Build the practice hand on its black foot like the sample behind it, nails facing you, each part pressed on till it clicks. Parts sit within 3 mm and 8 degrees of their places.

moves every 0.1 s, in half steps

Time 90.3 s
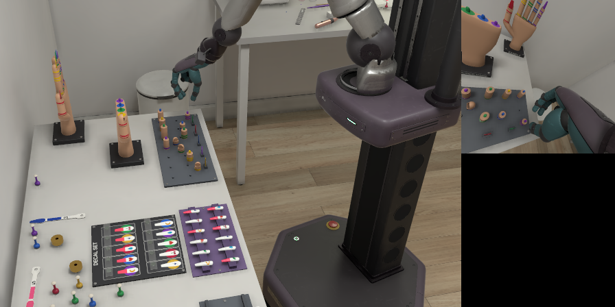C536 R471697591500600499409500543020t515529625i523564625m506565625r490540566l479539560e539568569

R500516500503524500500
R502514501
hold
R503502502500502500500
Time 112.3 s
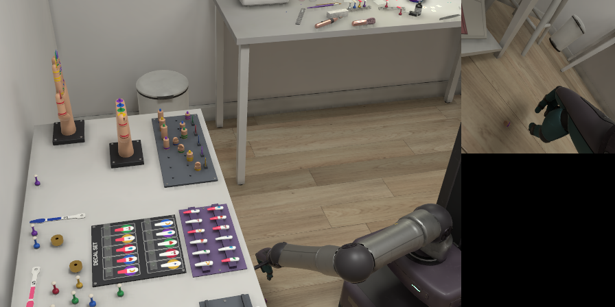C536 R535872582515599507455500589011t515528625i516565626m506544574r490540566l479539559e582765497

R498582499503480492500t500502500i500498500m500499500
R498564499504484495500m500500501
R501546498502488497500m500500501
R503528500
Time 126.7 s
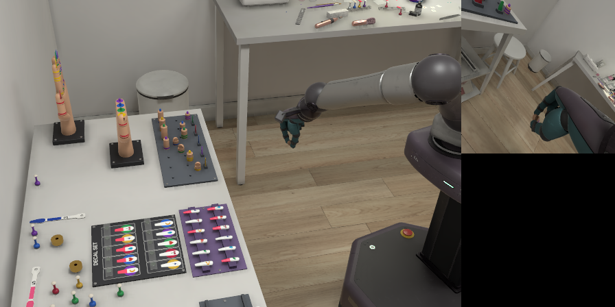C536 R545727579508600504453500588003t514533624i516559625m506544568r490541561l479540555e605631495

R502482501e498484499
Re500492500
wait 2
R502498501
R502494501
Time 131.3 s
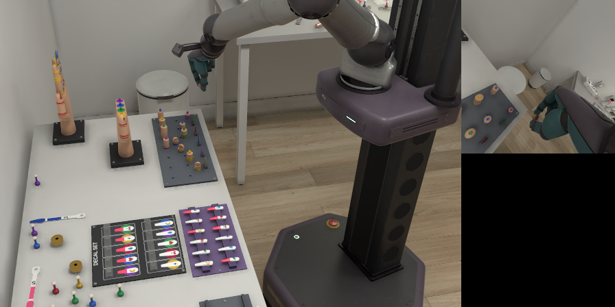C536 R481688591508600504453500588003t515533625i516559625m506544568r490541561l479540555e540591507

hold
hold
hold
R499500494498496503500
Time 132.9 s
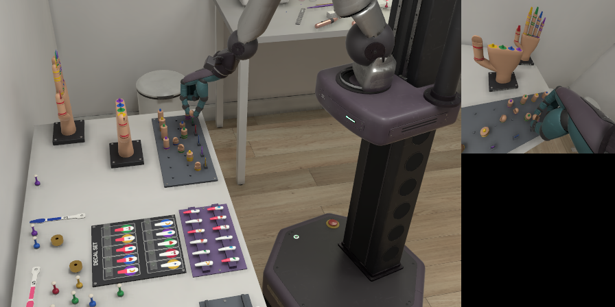C536 R475695565487597478412499548003t514534624i516558625m506544566r490542559l479541553e543565560

R487516436474456511500m500500497l500501498e474526623
R489518434473456510500m500501498r499501498e473536617
R489520434472456507500e471548620
R487522436472458504500
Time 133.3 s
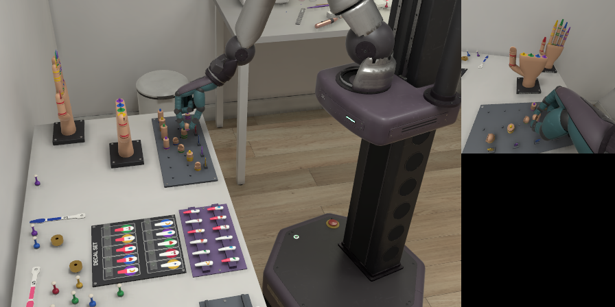C536 R473698553490592461403499524003t514534624i516558626m507545563r490543557l478542551e538570580

R487522436470458503500
R487522436472456501500
R487522436471456499500
R488522439472458497500
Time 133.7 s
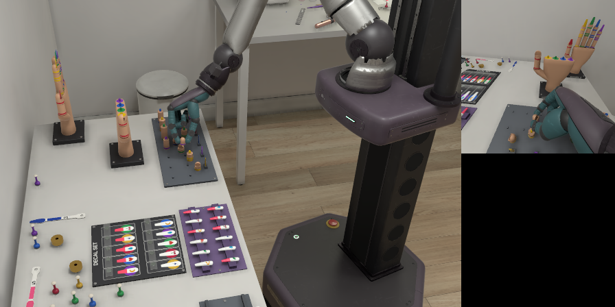C536 R471701540502584445400501497003t514534624i516558626m507545563r490543557l478542551e534584604

R487522443475462497500
R485522449476466495500t502508497m500500499r500500499
R486526455479468495500
R487530461481472496500
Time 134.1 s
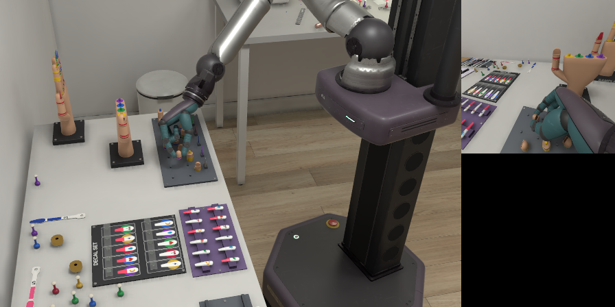C536 R469705531517576437403502476003t515534624i516558626m507545563r490543556l478542551e536618629

R493534472487480498500t502506498i501494498
R499534482t501504500i500497499m500499502r500500501
R502524491t501503500m500499503r500499502l501499502
Rm500499504r500499503
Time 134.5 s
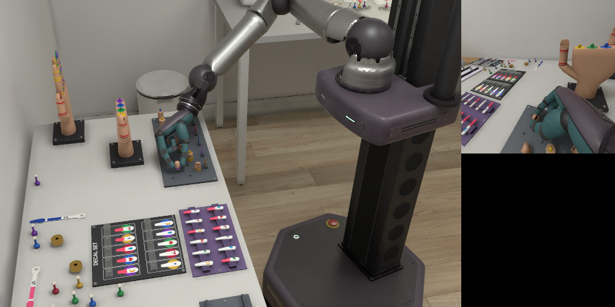C536 R468710528522573435405501470003t515533624i516559626m507544565r490542558l479541552e537640634

Rl501499502
hold
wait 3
R506498499
hold
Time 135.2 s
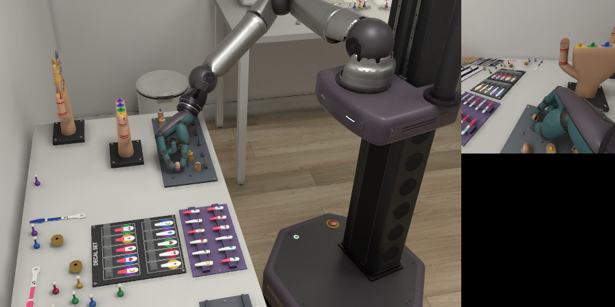C536 R468710528521573435405501470003t515533624i516559626m507544567r490542559l479541554e536640634

hold
hold
hold
Rt500504499m500500501r500500501l500500501
hold
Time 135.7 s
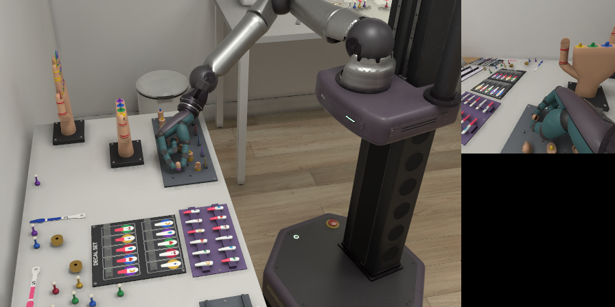C536 R468710528521573435405501470003t515533624i516559626m507544567r490542560l479540554e536640634

hold
R501502498
R501506498
R501510498
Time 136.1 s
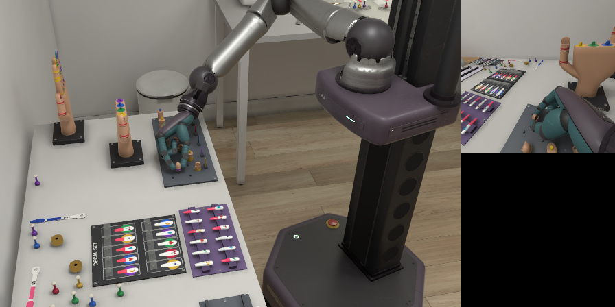C536 R468711528522573435405501470003t515533624i516559626m507544568r490542560l478540555e536640634

R503512500
R503512500
R503510500
R500506500
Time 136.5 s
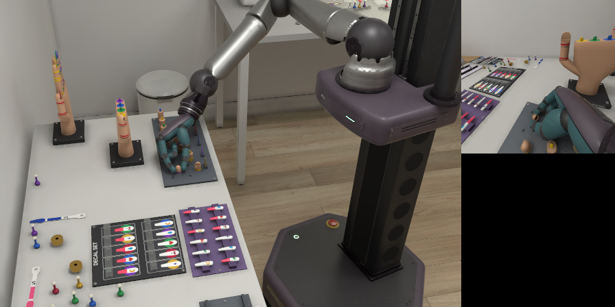C536 R468713528521573435405501470003t515533624i516559626m507544568r490542560l478540555e536642634

R500504500
hold
R503502500
Rt500505498i501495498
Rt500506498m500500499r500500499l501500499
Rt500507498i501494498m500500498r500500498
Ri501493498m500500497r500501498l500501498
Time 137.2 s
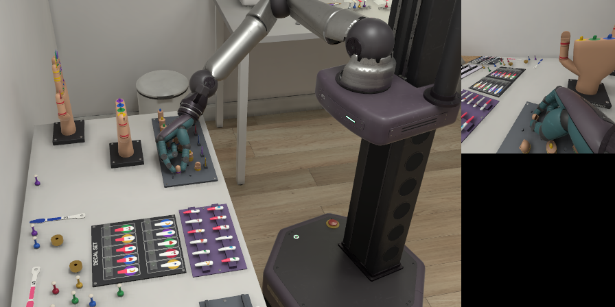C536 R468713528521573435405501470002t516534624i516558625m507544567r490542559l479540554e536642634

Rt500504499i501496499m500500499r500500499l500500499
Rt500499500i499500500m500500502r500500501l500500501
Rt500497500i500502500m500500502
Rt500497500i500503500
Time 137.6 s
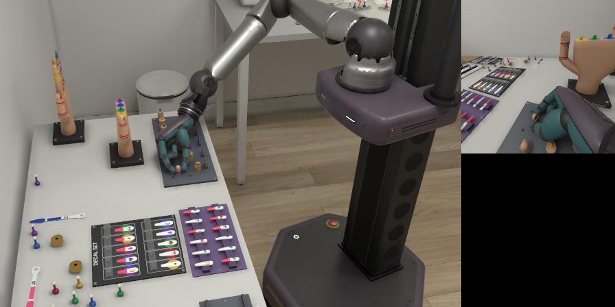C536 R468713528521573435405501470005t516532624i516560625m507544567r490542560l478541554e536642634

hold
Ri500503500m500500501r500500501l500499501
Ri499502500m500500502r500500502l500500501
Rm500499503l501499503
Rt499499500i499501500m500499504r500500502l501499503
Rr500500502
Rr500500502l500500502
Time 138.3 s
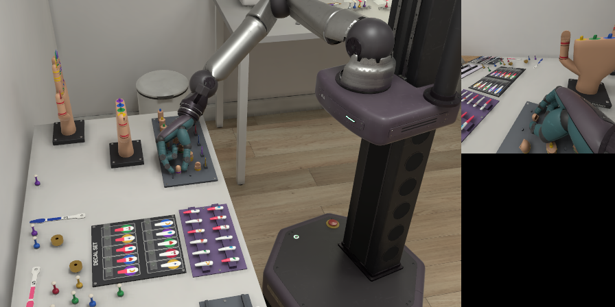C536 R468713528521573435405501470008t515530624i515563625m507543572r490542563l479539558e536642634

Ri500501500m499501502
R503498500r500499501
R503486500r500499501
R503470500
R501450498r500499501
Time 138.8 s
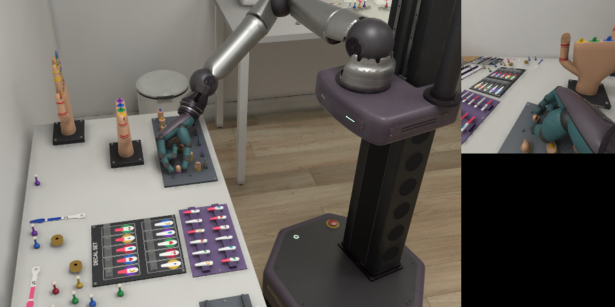C536 R469711528521573435405501470009t515530624i515565625m506544573r490541565l478539559e536641634

R501440498m500500501
R503454500r500500501l500500501
R503474500
hold
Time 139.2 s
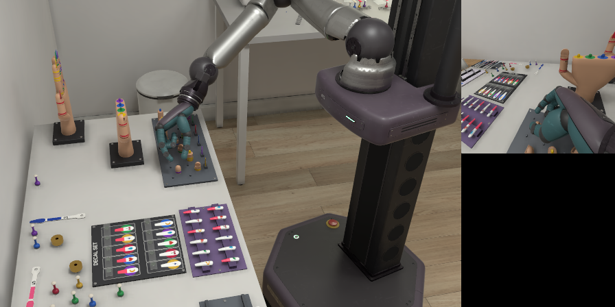C536 R469704528521573435405501470009t515530624i515565625m506544574r490540566l478539559e537634634

hold
hold
hold
Rt500495501i500506501m500500504
Rt500483503i500519503m499503521
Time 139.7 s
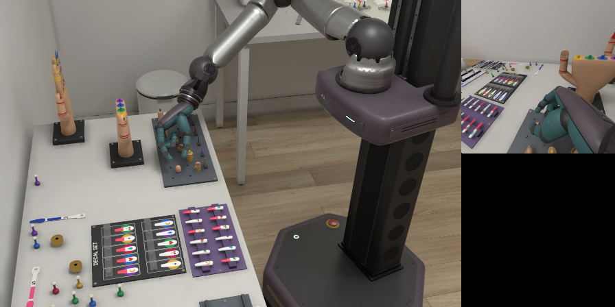C536 R468703528521573435405501470013t515527625i515568626m506543577r490540566l478539560e537634634

Rt500469501i502531501m498525542
Rt500465498i505532498m498549545
Rt500474496i504522496m500557528
Ri506511497m502537508
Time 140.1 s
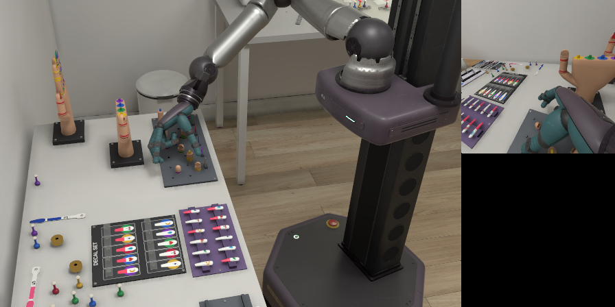C536 R468703528521573435405501470093t515491624i520603625m504595626r490540566l478539560e537635634

Rm502519500
hold
hold
hold
R501498498502494501500
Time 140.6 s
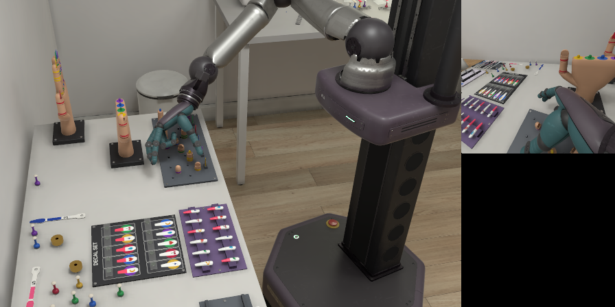C536 R468703528521573435405501470096t515488623i523606624m506606625r490540566l478539560e537635634

R501498498506486502500
R500496497512476504500
R501494496518466509500
R501494496523456512500
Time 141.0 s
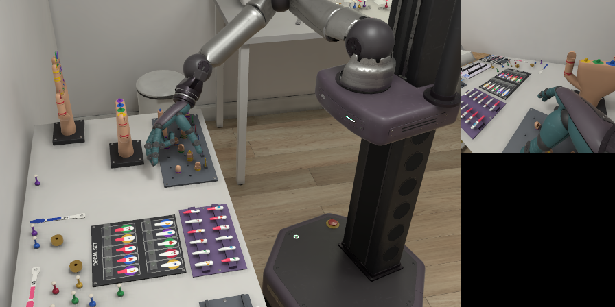C536 R468703528527577442409501459096t515488623i523606624m506606625r490540566l478539560e536638633

R500492493527448517500
R500492493527440520500
R503492492529436524500e461506469
R505492494527434527500
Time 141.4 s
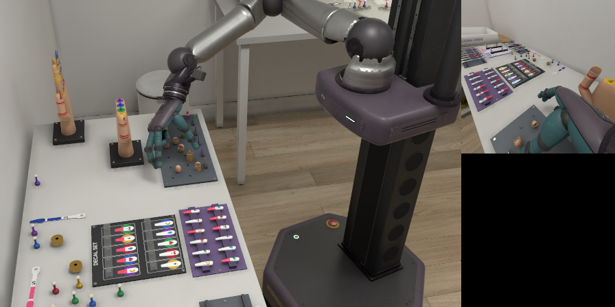C536 R469703528533588466428501431096t515488623i523606624m506606625r490540566l478539560e529639628

R505492494525434531500
R505492494519434534500
R508492493515434536500
R508494496513436537500
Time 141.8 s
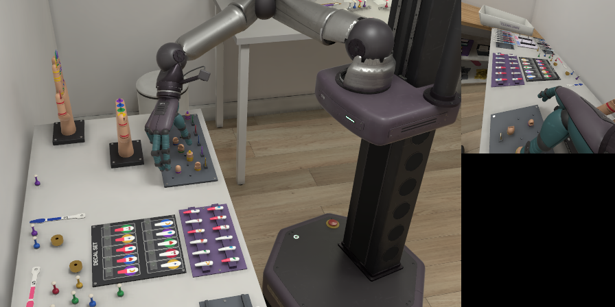C536 R469702528523597490460500408096t515488623i523606624m506606625r490540566l478539560e524639624

R510496497510440537500e488514489
R507500498506446532500
R507508498503456527500
R506514499501470518500
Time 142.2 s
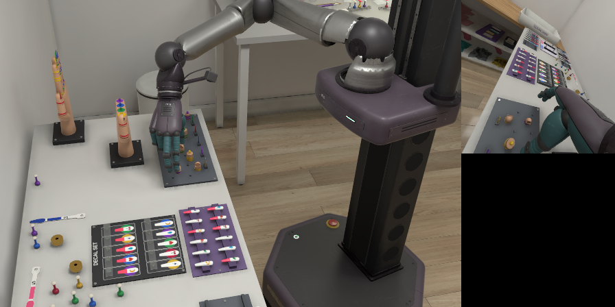C536 R469702528505600500493500400096t515488623i523606624m506606625r490540566l478539560e522642622

R504520501502482511500
hold
R503508500499496502500
hold
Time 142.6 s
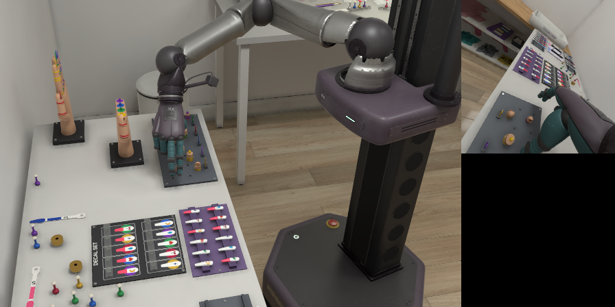C536 R469705528500600500501500400096t515488623i523606624m506606625r490540566l478539560e522643622

hold
hold
hold
Rt500506501i500496501m500497500
Rt500518502i500484502m500488500
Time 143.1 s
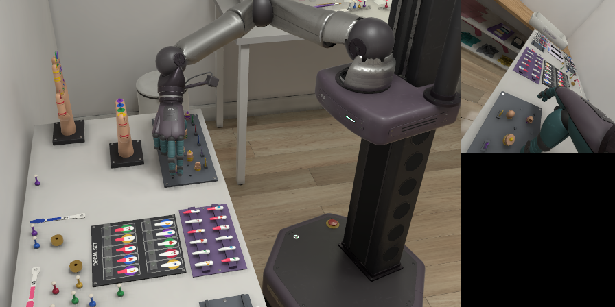C536 R469705528501600500501500400096t515491623i523603625m506604625r490540566l478539560e522644622

Ri500484501
Rt500514500i500488500m500488500
Rt500512500i500490500m500488500
Rt500514500i500488500m500488500
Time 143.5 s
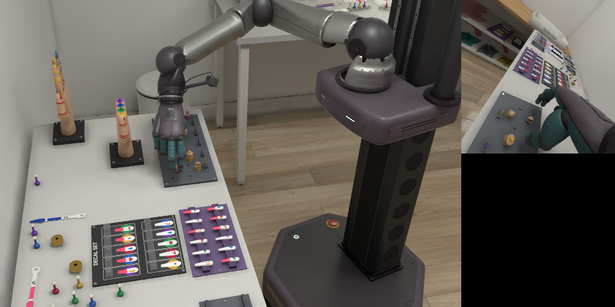C536 R469705528501600500501500400060t515511624i523585626m506588625r490540566l478539560e522644622

Rt500515500i500488500m500488500
Rt500511500i500489500m500488500
Rt500509500i500488500m500488500
Rt500508500i500489500m500488500
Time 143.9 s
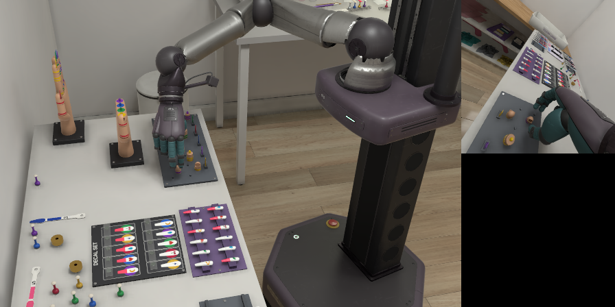C536 R469705528501600500501500400031t515525625i523570626m506572625r490540566l478539560e522644622

Rt500503500i500494500m500493500
Rt500503500i500496500m500495500
Rt500502499i500498499m500499499
Rt501507498i500495499m500497499r500500498l501500498
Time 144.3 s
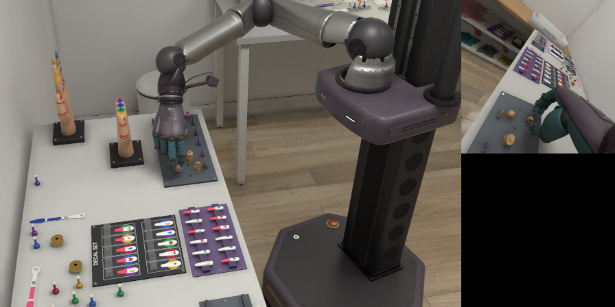C536 R469705528501600500501500400021t515529624i523564625m506566625r490540566l478539560e522644622

Rt500501500i500499500m500499500r500500501l501500500
Rt500504500i500498500m500497500r500500499l500500499
Rt500505499i500498499m500497499r500500497l500500497
Rt500498500i500502500m500499500r500500501l500500501
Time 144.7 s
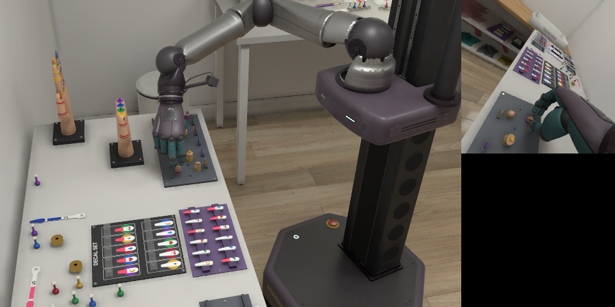C536 R469705528501600500501500400012t515535623i523561624m506563624r490540563l479540557e522644622

Rr500500502l500500501
Rt500495501r500500502
Rr500500501l500500501
R501500498
R501504498502500501500
